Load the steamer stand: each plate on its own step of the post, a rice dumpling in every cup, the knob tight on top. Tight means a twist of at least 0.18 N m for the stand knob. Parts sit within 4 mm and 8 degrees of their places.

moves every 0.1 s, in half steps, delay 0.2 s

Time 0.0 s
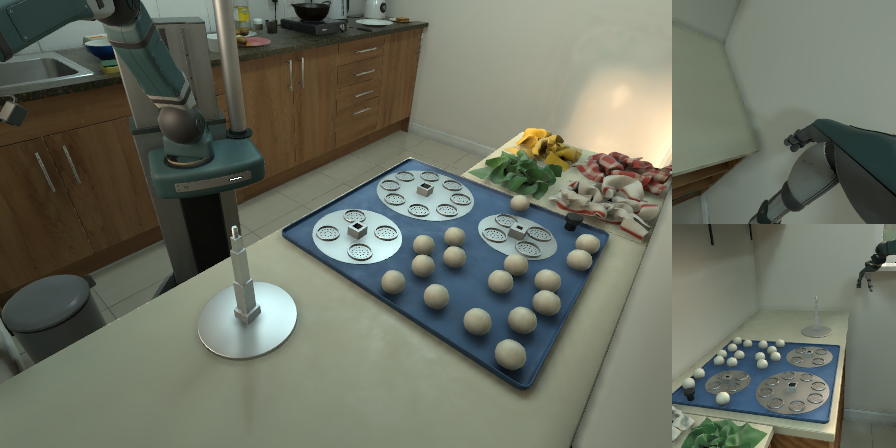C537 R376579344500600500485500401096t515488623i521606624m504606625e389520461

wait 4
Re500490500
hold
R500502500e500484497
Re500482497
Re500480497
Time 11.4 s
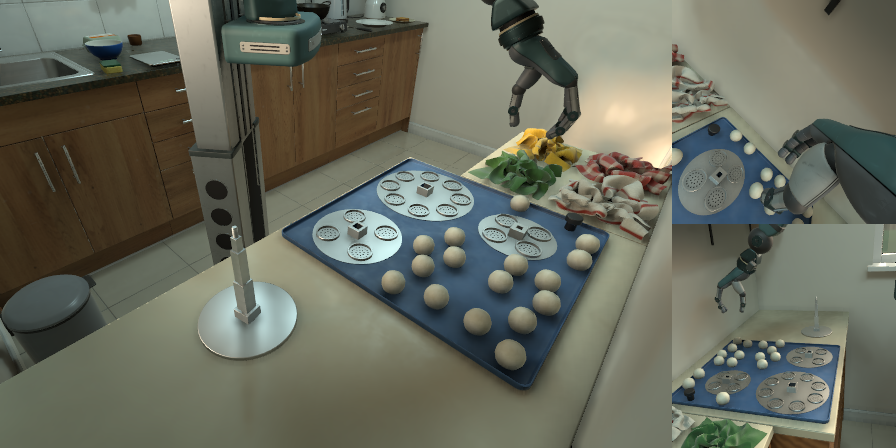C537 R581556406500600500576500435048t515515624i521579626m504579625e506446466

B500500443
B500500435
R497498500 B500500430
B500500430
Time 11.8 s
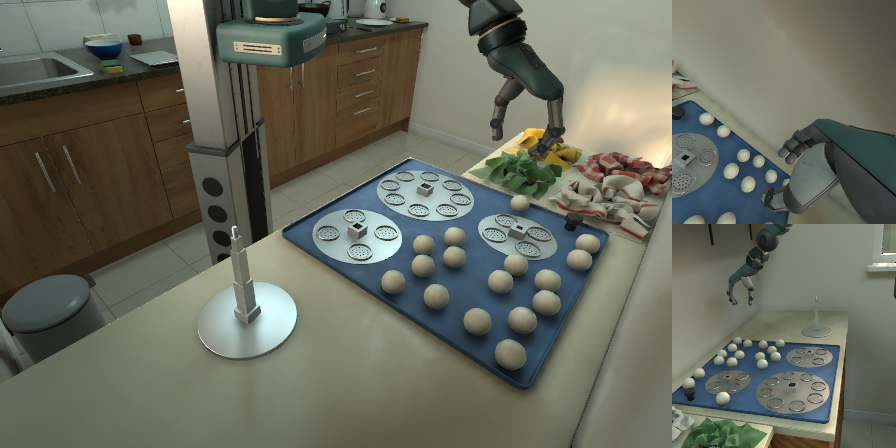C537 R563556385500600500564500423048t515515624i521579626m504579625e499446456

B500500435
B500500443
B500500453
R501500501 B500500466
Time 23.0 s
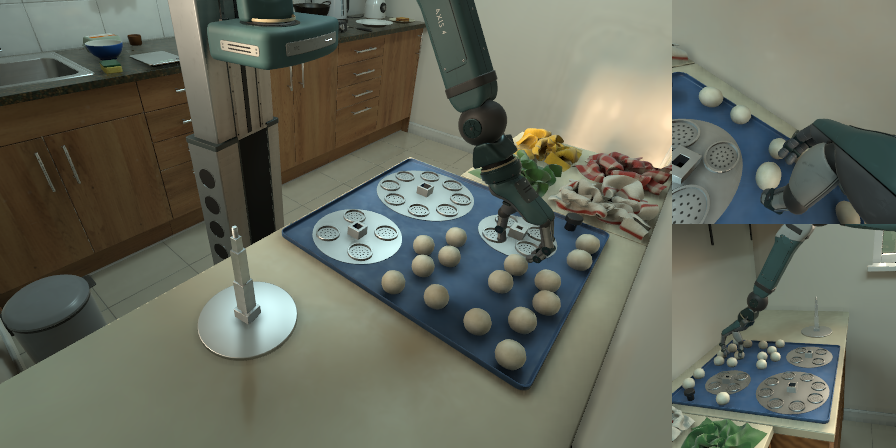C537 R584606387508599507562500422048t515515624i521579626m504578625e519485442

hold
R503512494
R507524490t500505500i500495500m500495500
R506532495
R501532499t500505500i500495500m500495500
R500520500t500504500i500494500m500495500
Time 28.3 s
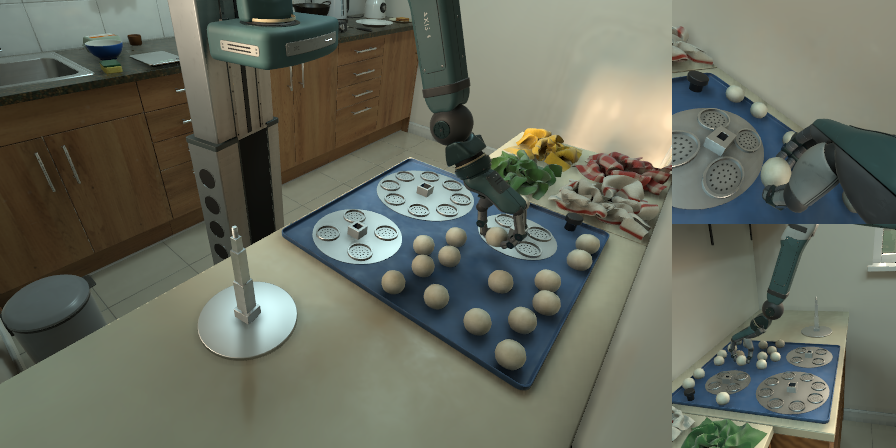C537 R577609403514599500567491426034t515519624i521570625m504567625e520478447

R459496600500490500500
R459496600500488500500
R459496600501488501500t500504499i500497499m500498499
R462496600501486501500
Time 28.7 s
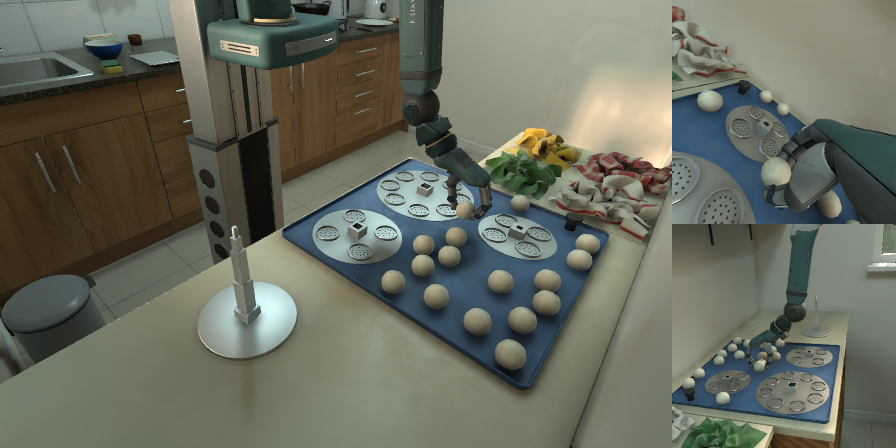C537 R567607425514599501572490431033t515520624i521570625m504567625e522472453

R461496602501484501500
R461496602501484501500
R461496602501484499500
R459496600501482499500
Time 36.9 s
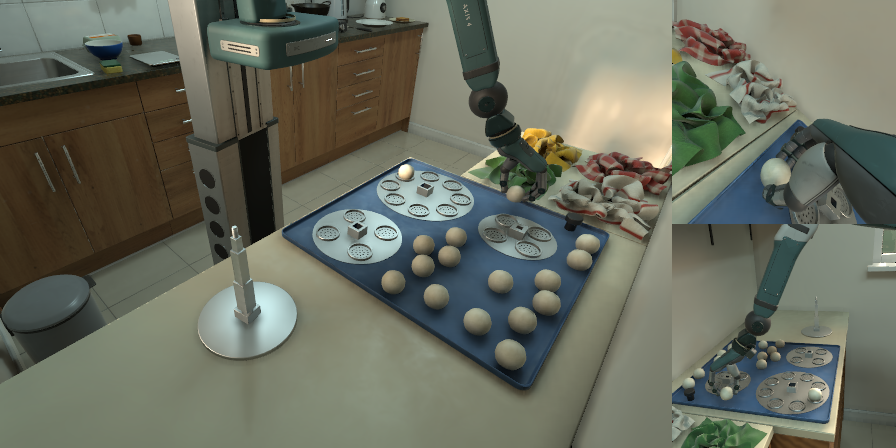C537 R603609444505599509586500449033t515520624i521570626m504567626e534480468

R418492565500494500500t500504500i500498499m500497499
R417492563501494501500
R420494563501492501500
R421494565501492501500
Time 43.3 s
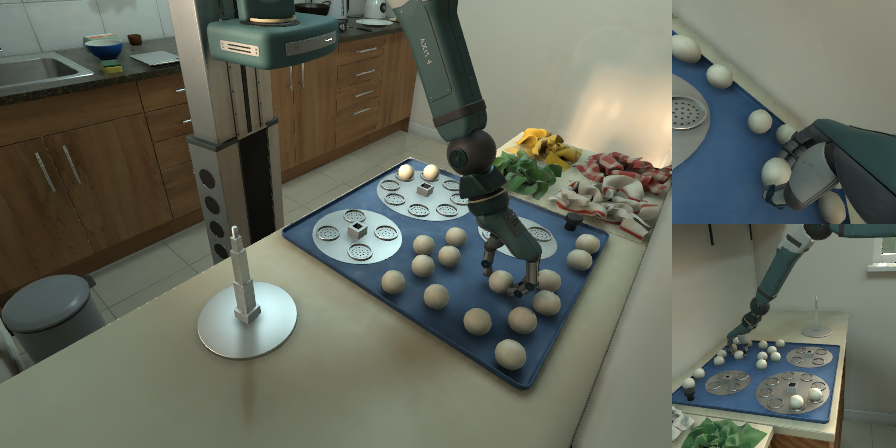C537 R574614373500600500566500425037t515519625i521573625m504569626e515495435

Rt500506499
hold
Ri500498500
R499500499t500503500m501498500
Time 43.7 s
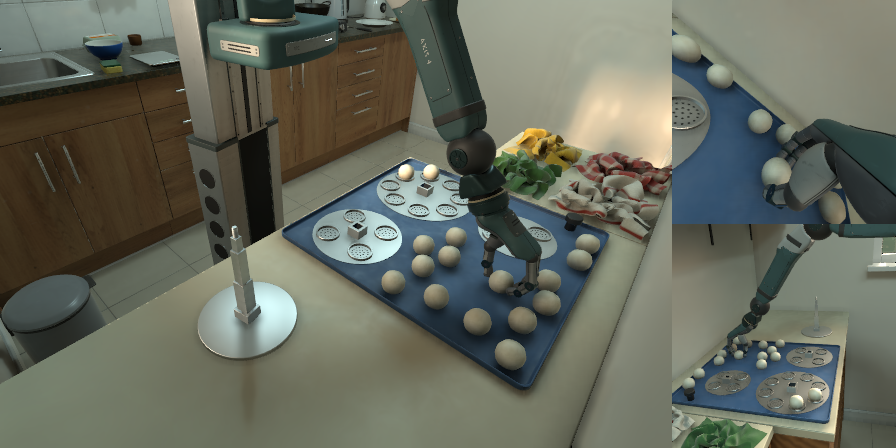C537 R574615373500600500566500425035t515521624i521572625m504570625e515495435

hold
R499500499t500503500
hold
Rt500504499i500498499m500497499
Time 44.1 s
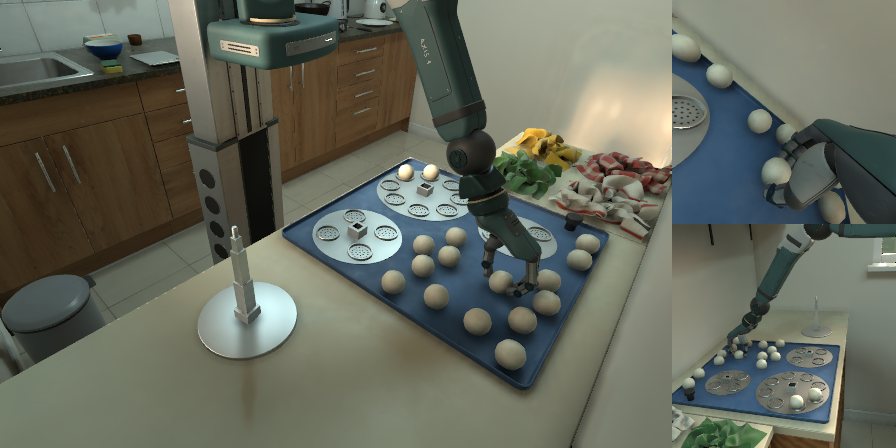C537 R574615373500600500566500425034t515521624i521571625m504569626e515495435

R500492500
R500476500
R494460508
R485454525
R474462549500498500500
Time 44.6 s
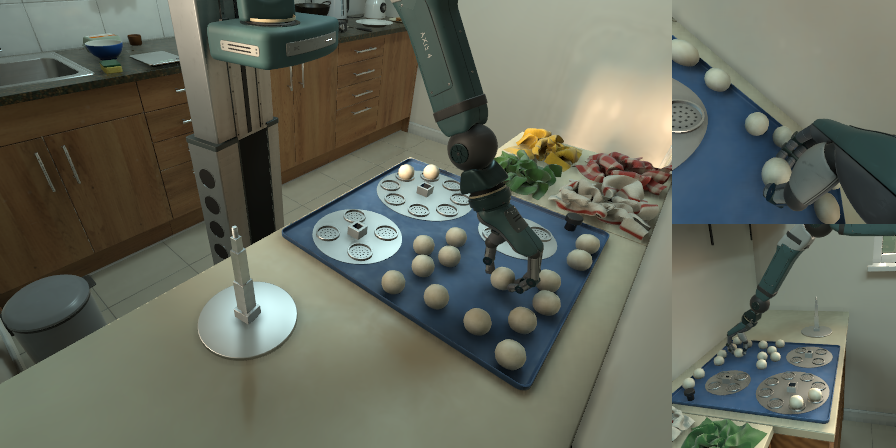C537 R574610374500600500566500425033t515522624i521571625m504568625e514490436

R460478575500496500500
R454490592501494501500
R451496597501494501500
R451498597501494501500
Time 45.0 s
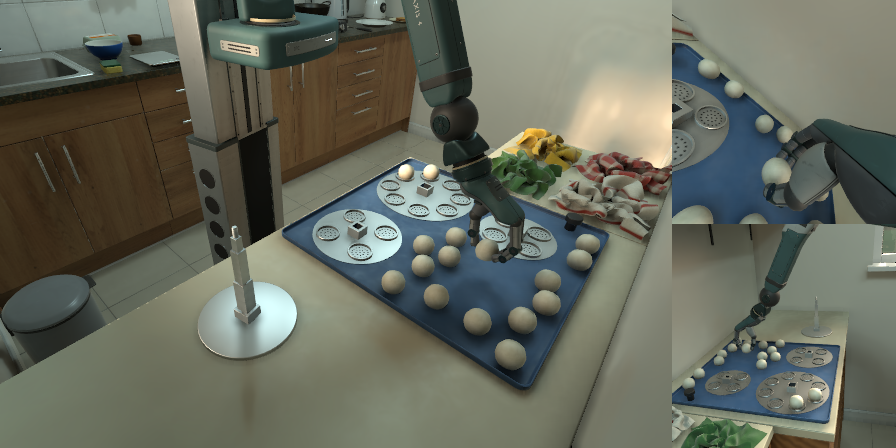C537 R566604388500600500568500427033t515522624i521570625m504568625e513476440

R451496597501494501500
R450496596501494501500
R450496596500494500500
R451496597500492500500
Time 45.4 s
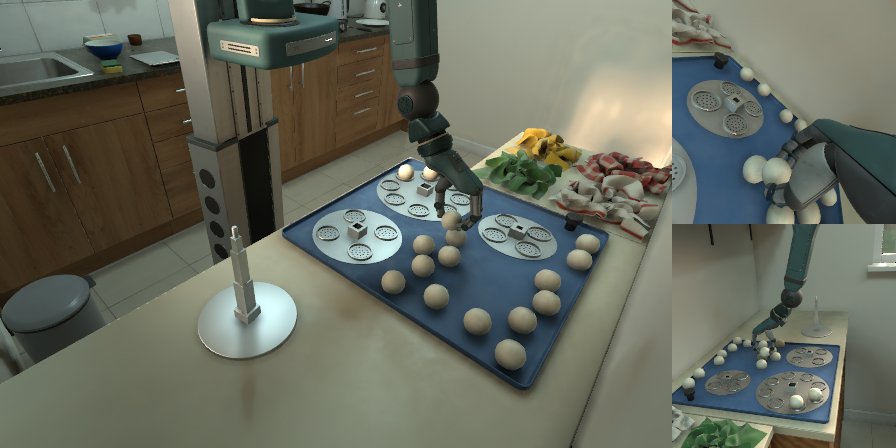C537 R554603410500600500571500430032t515522624i521570625m504568625e512467446

R450496599501492501500
R451496597501490501500
R452498596501490501500
R457508583501490501500
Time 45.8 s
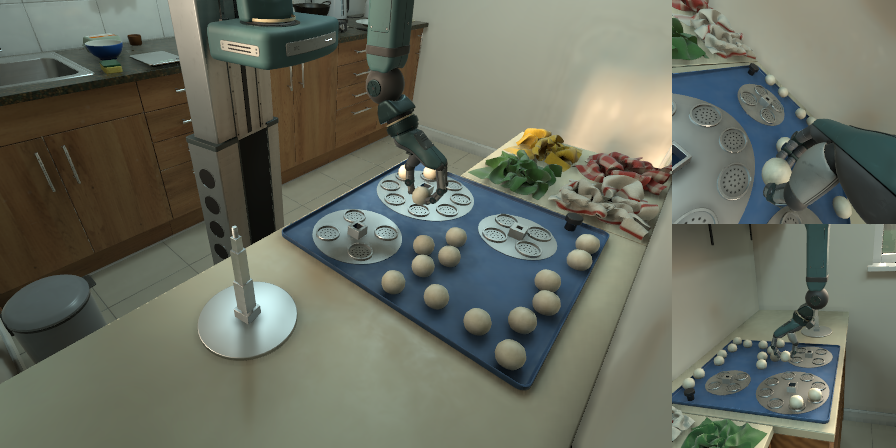C537 R543602431500600499576499435032t515522624i521570625m504568625e514462451

R469524564501492501500
R483534540
R494538517
R498530504500500500500
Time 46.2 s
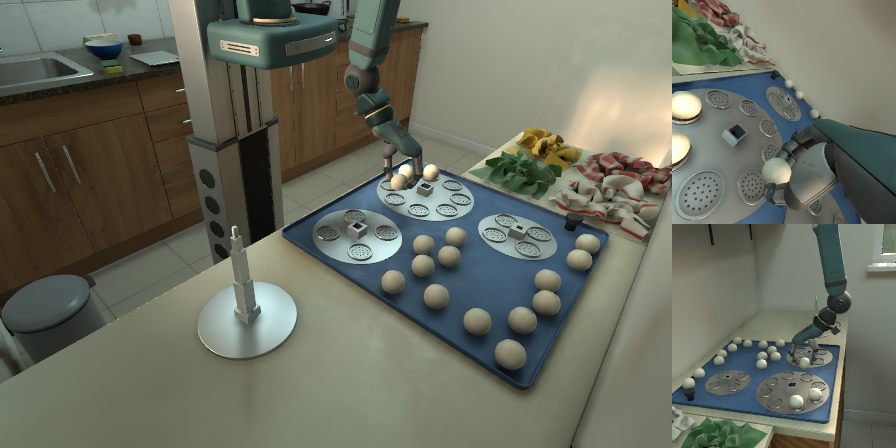C537 R536606445500600500579500439032t515522624i521570625m504568625e518466453

R501514501
hold
hold
hold
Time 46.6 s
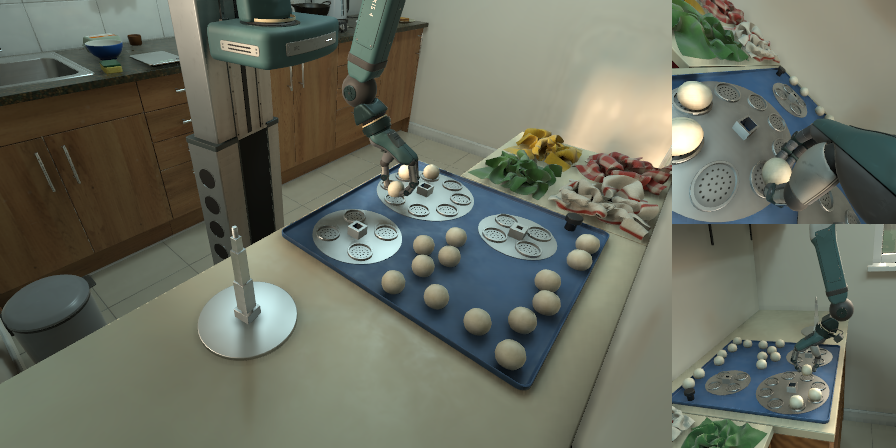C537 R536610445500600500579500439032t515522624i521570625m504568625e520470452

R500506500
R500512500
R500514500
R500512500t500502500i500499500m500499500
R500508500t500501500
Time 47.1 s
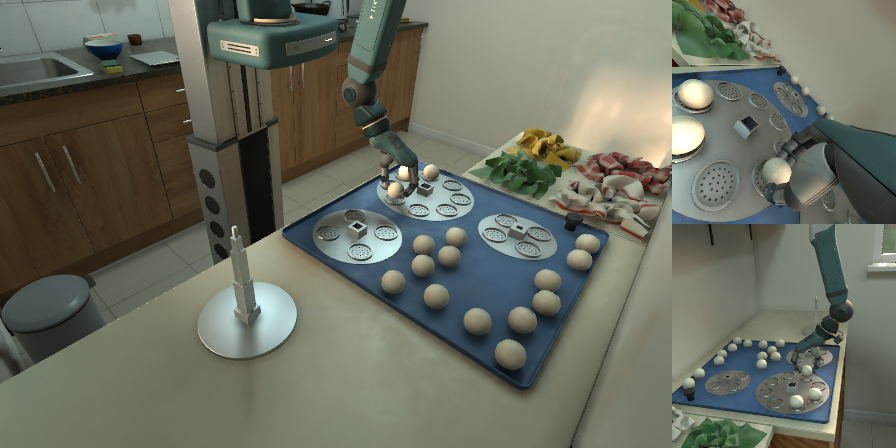C537 R536612445500600500579500439032t515522624i521570625m504568625e521472451

R500504500t500499500i500501500m500501500
R500502500t500497500i500504500m500503500
Rt500495500i500506500m500506500
Rt500494500i500506500m500510500
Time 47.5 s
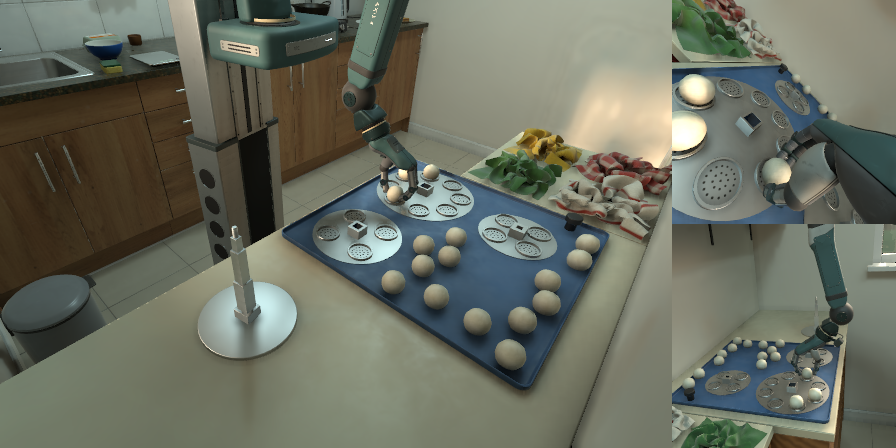C537 R536614445500600500579500439034t515521624i521571625m504569625e522474451

Rt500496500m500508500
Ri500502501
R500498500i500501501m500501500
R500486500
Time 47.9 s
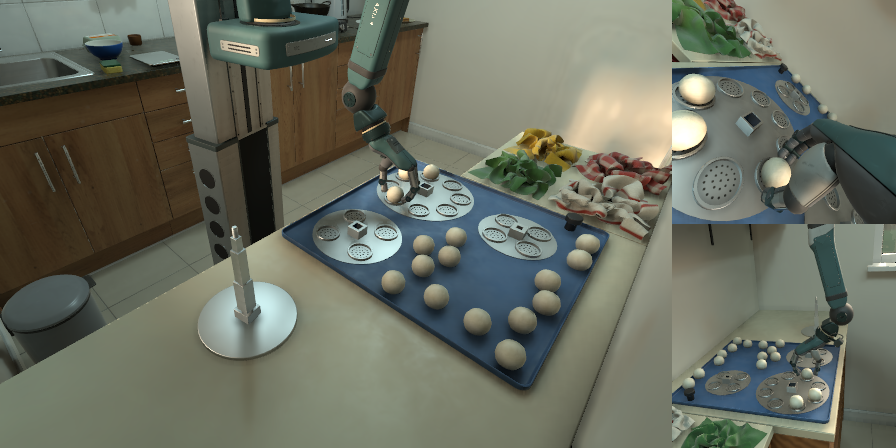C537 R536614445500600500579500439047t515516624i521577625m504578625e522474451

R501472499
R507460490
R516456477501502501500i500501500
R532470452503506503500
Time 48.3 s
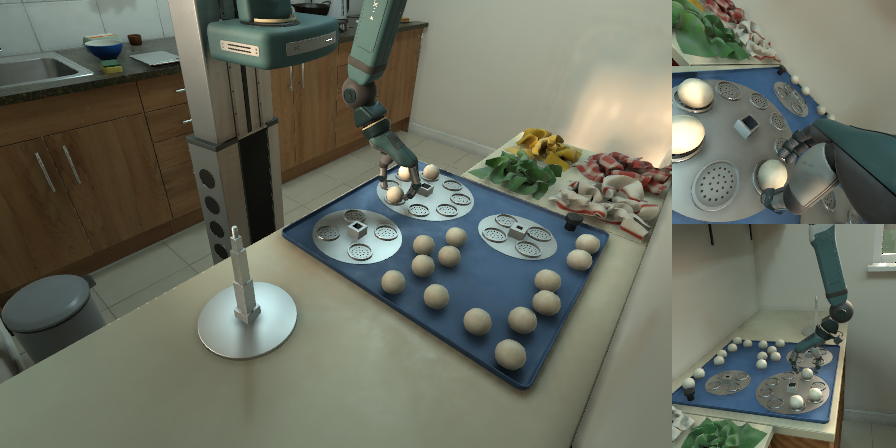C537 R536609445500600500579500439048t515515624i521578626m504579625e519468453

R547488430504508504500
R554498420504506504500
R556498416504506504500
R554498414504506504500
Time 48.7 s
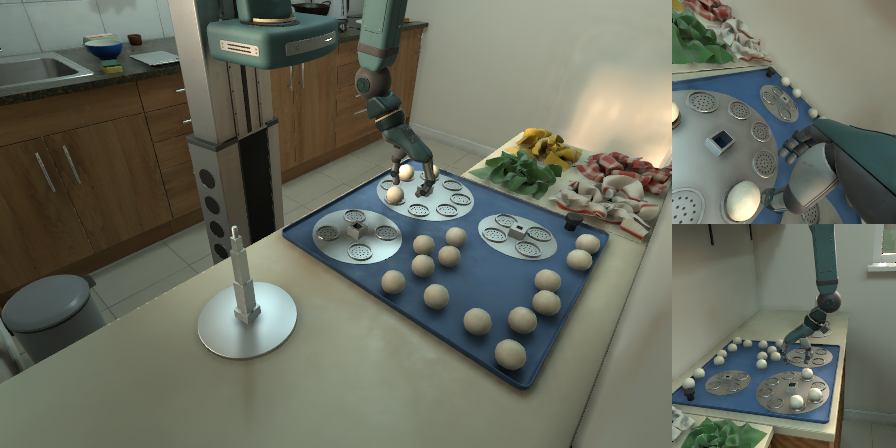C537 R544604433498600502577503436048t515515624i521579626m504579625e515463452

R556500416503506503500
R553506419503506503500
R547512427
R535514446500502500500
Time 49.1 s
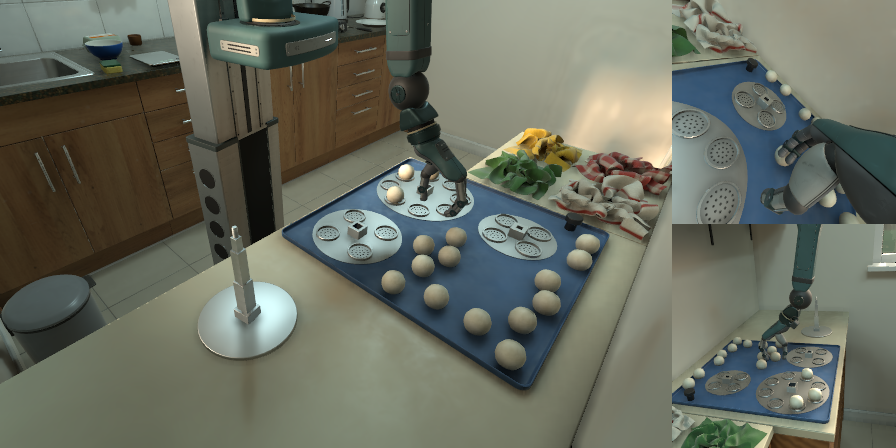C537 R556604415494600505573508433048t515515624i521579626m504579625e515467447

R520514468500502500500
R508508485
hold
hold
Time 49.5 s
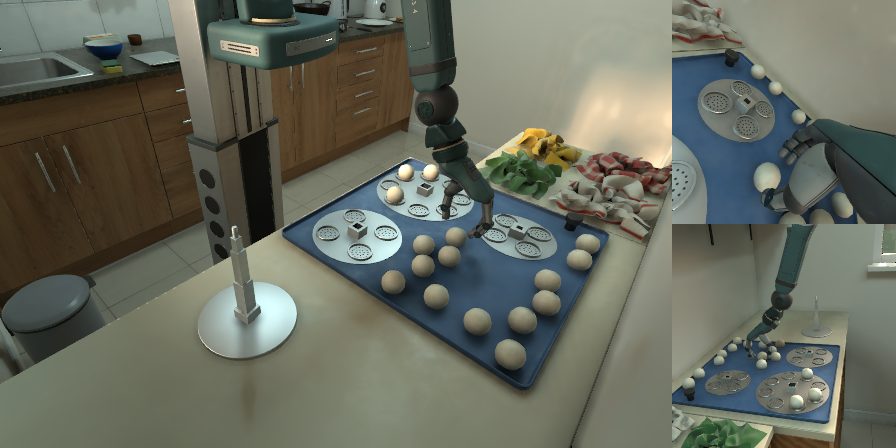C537 R563608405493600507572510431048t515515624i521579626m504579625e516473445

R500500500
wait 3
R501500501
hold
R501500501
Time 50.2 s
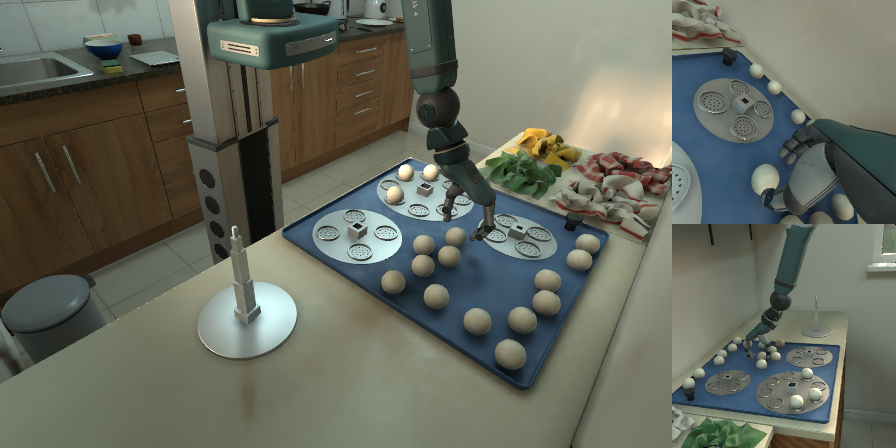C537 R563608405493600506572509431048t515515624i521579626m504579625e516473445

hold
hold
R497514500
R497528500t500505501i500495500m500495500
R497532500
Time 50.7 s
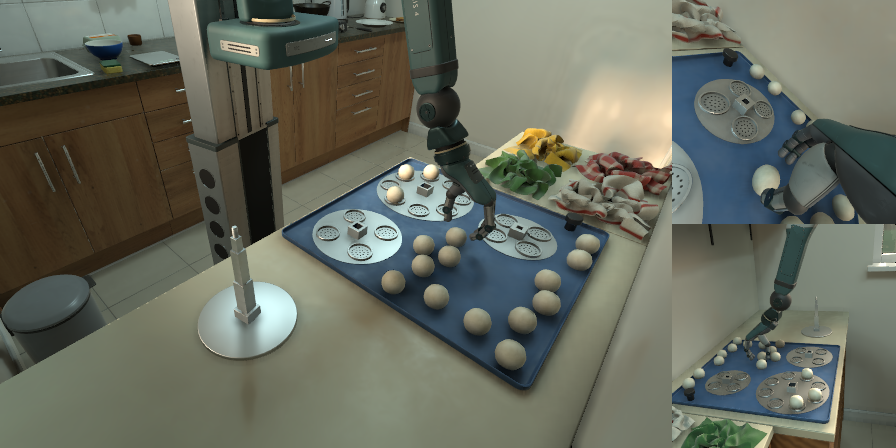C537 R563608405494600506572509431048t515515624i521579626m504579625e516474444

R497528503t500505500i500494500m500495500
R499516501t500505500i500494500m500495500
R500506500t500500499i500494500m500495500
Ri500494500m500495500
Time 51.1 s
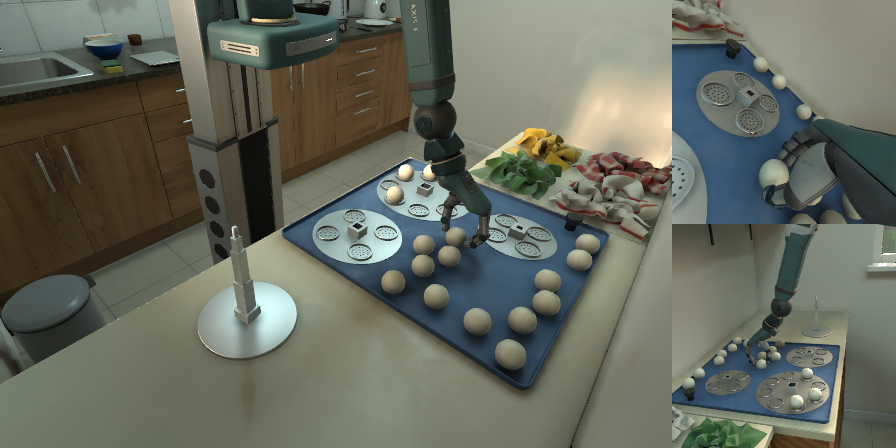C537 R563614405493600506572509431039t515520625i521573626m504573625e517479443

Ri500499500m500495500
Rm500495500
Ri500498499m500500499
R499498501t500505500i499494499m500499499
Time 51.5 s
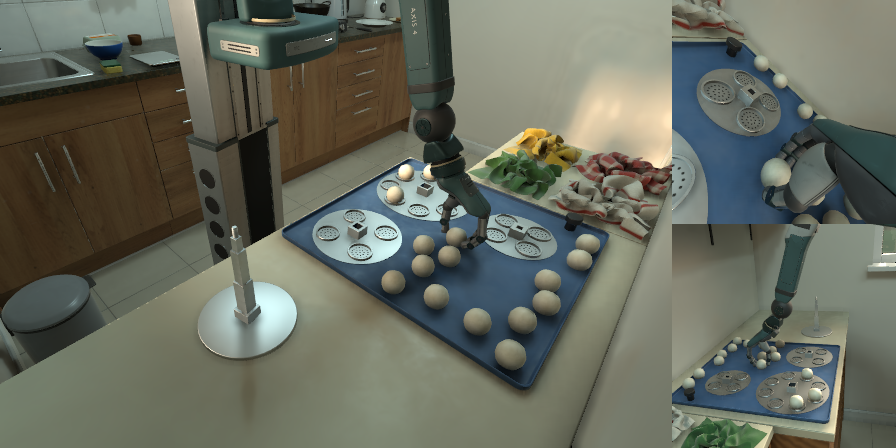C537 R563615405493600506572509431036t515518624i522570626m504568626e517479443

R500486500
R499472501
R492466515i500497499
R485464533500498500500
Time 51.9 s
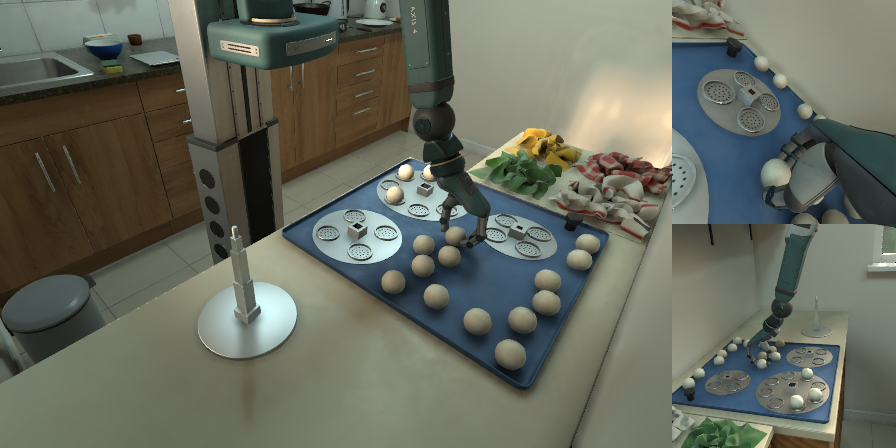C537 R563613405494600506572509431034t515519624i521568626m504568625e517476444

R472474558500494500500
R463486581500492500500
R458494590500490500500
R458494590501490501500
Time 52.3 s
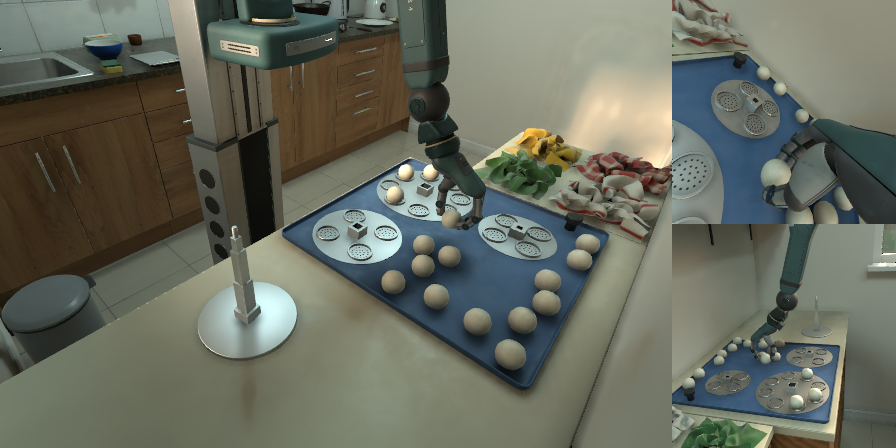C537 R558606415494600506574509433034t515519624i521568625m504567625e516467449

R458494590501490501500
R458494590500488500500
R458494593500488500500
R458494593501486501500
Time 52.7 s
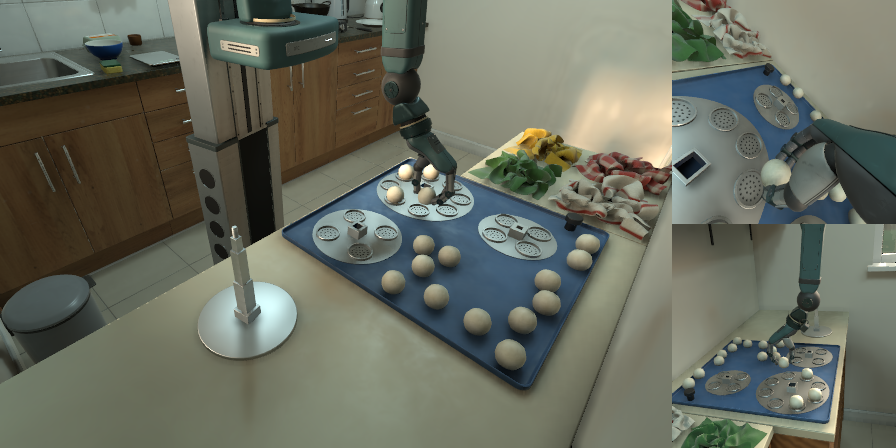C537 R548605434493600505579508439033t515519624i521568625m504567625e517462455

R461494590501486501500
R464496585501486501500
R472510567501488501500
R483526543500492500500
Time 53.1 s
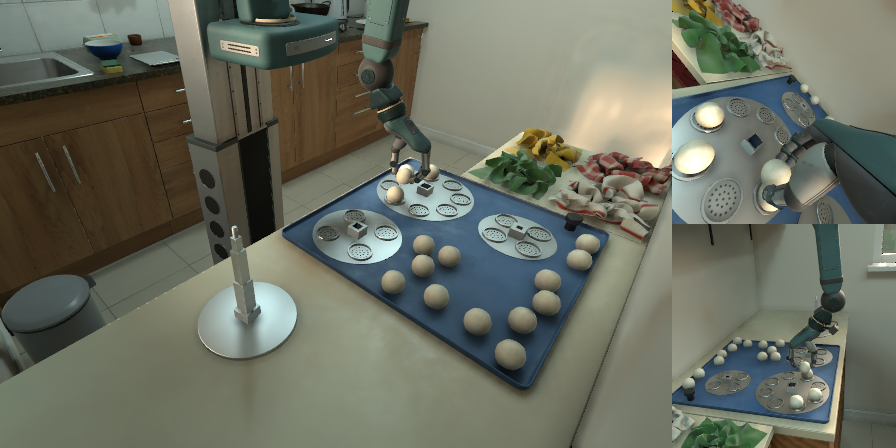C537 R539603454493600504585508448033t515520624i521568625m504567625e520460462

R492534521
R498532510501498501500
R501518504
Rt500504499i500496500m500499500
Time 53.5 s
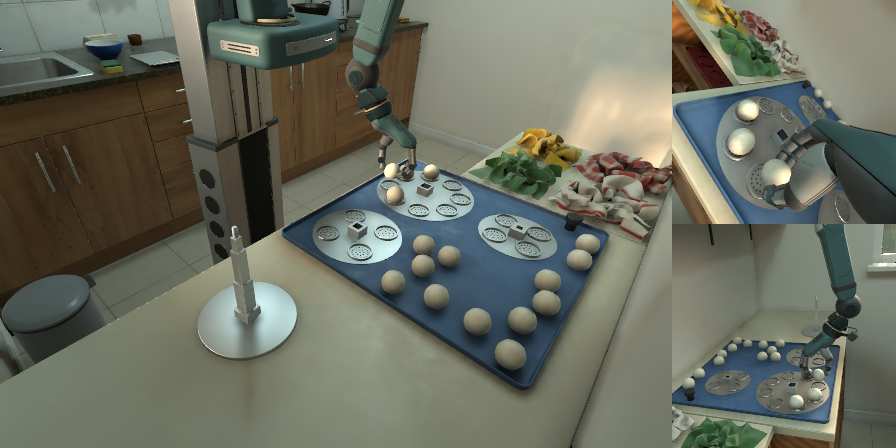C537 R535609462492600504588509453033t515520624i521568625m504567625e526468463

hold
hold
R500506500
R501514499
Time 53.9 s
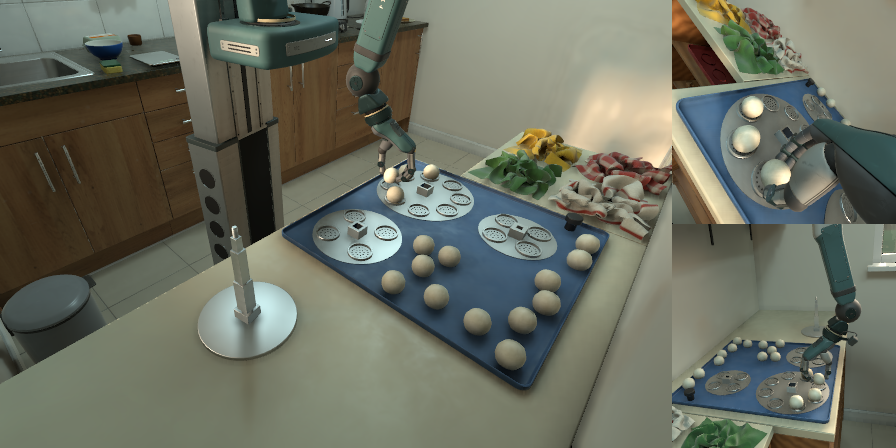C537 R536610462492600504588509453032t515520624i521567626m504567625e526468463

R501516499
R500514497t500503500i500498500
Rt500501500i500499500
R500504500t500499500i500501500m500501500
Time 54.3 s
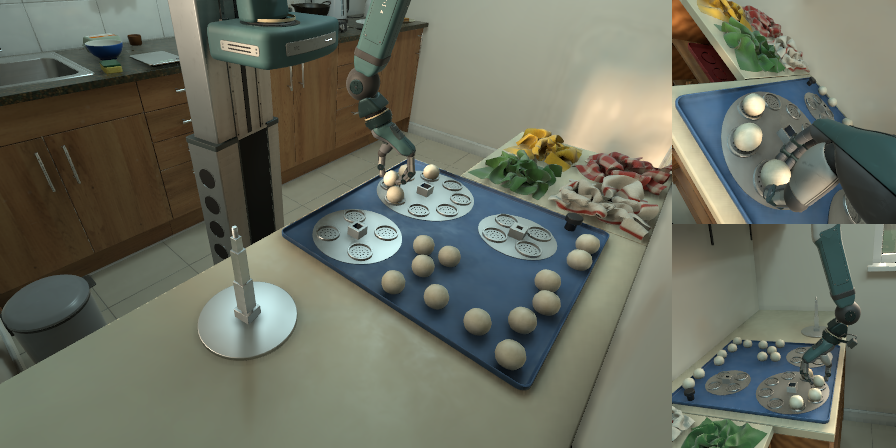C537 R536613462492600504588509453032t515520624i521567626m504567625e527472462

R500502500t500497500i500503500m500504500
Rt500495500i500505500m500506500
Rt500491500i500512499m500511500
Rt501494500i500509499
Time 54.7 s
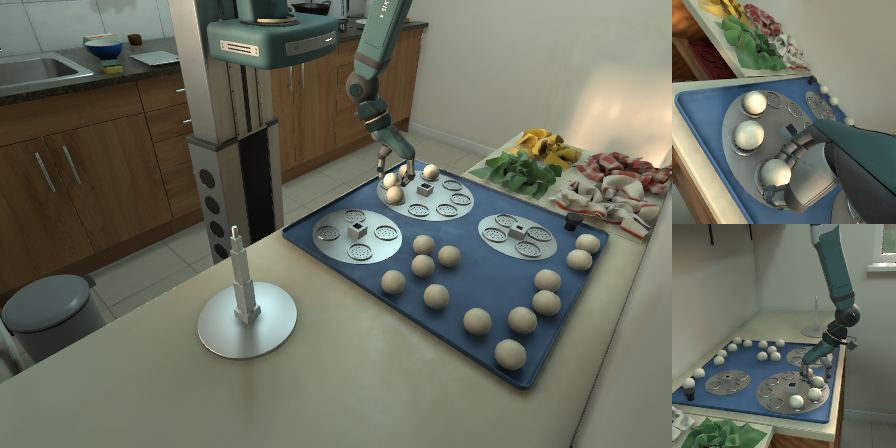C537 R536614462492600504588509453036t514518624i521569626m504569625e528472462

Rt501499500
hold
R501490499t500503500
R501474499
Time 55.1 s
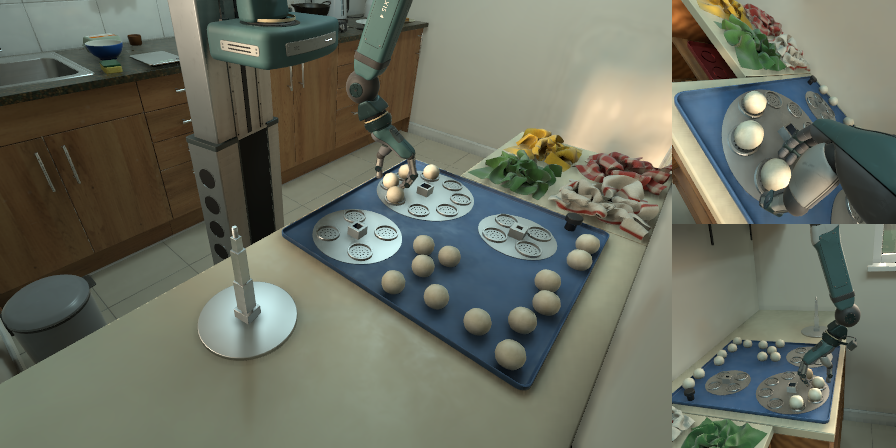C537 R536614462492600504588509453051t515513624i521579625m504579625e528472462

R509462489499502499500
R519456474499504499500
R534466452497506500500
R550484427497506500500
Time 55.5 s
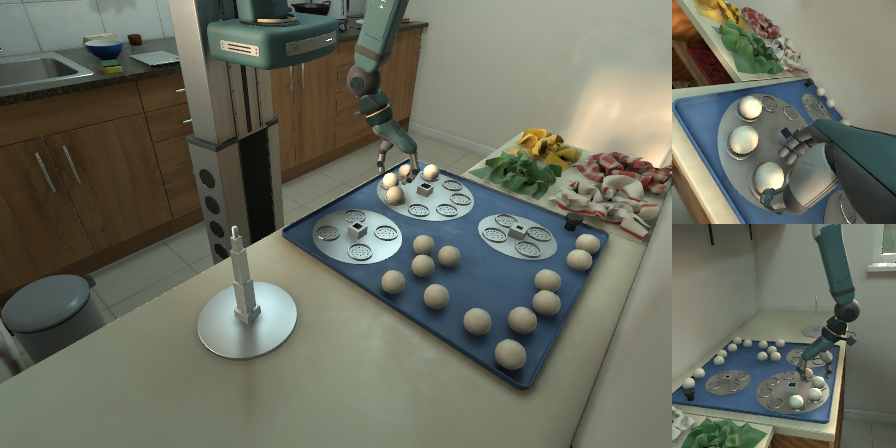C537 R537608460493600504587508452049t515515624i521579625m504579625e523464463

R560496412497506500500
R562500408496506498500
R562500408496506498500
R560498409496504498500
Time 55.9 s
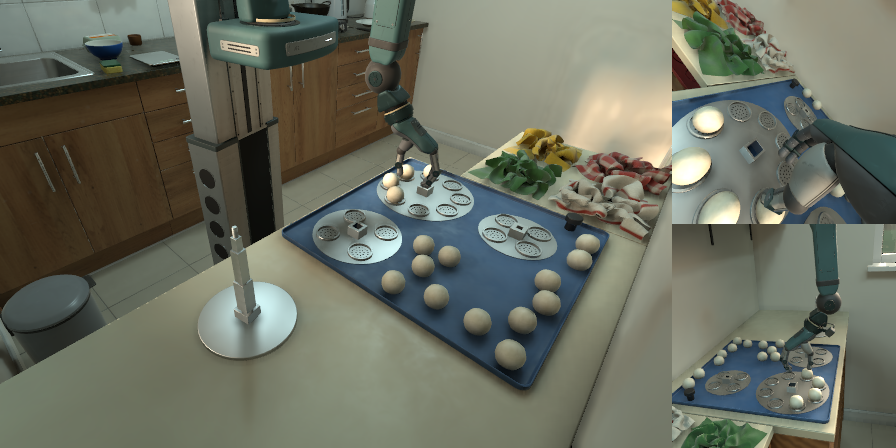C537 R549604444493600502585507448049t515515624i521579625m504579625e519462458

R560498409494504500500
R562500408494502500500
R562500408493502498500
R560500409
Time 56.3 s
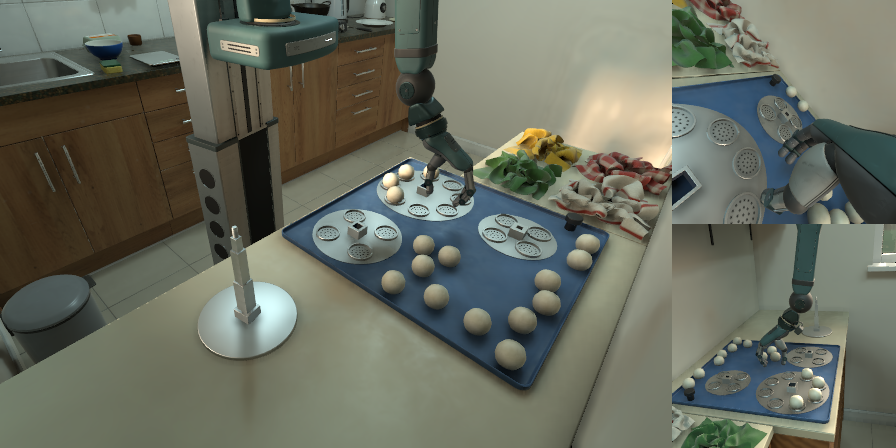C537 R563604424493600499583506445049t515515624i521579625m504579625e519467453

R560500409496502498500
R560498409494502497500
R560500409
R561500410494500500500
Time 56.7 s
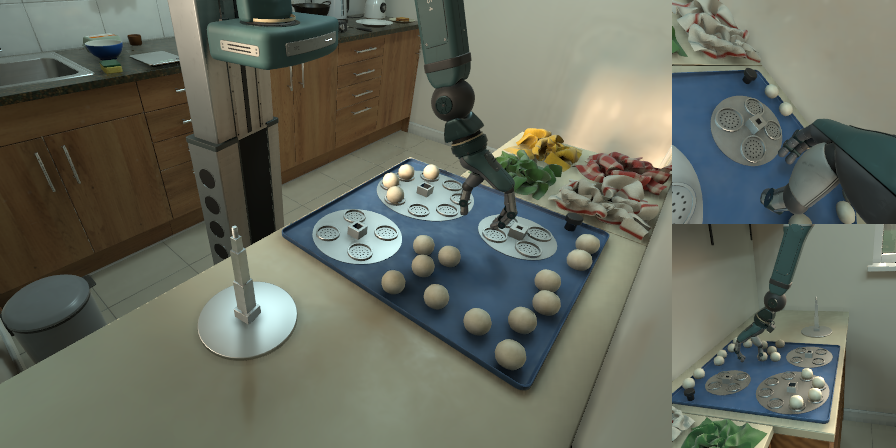C537 R576605404493600496583504444049t515515624i521579625m504579625e520476447

R560502412493500498500
R559508413
R548514428
R534516452
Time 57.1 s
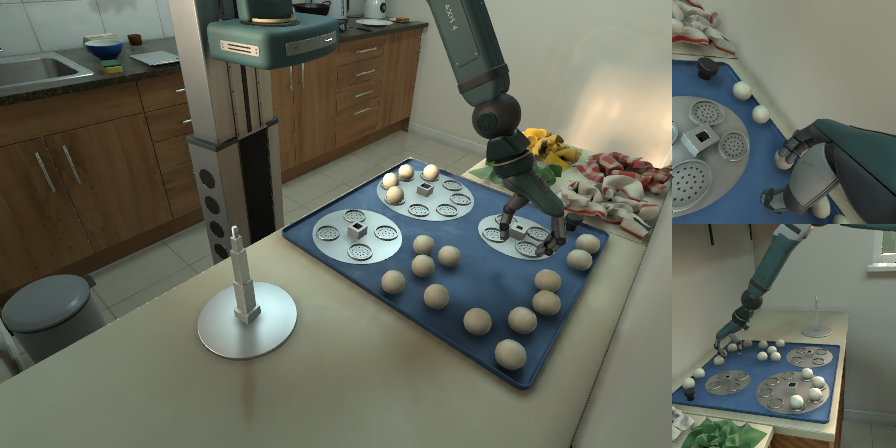C537 R590605384493600493582501443049t515515624i521579625m504579625e521492442

R519512474497500497500
R507506490
hold
hold
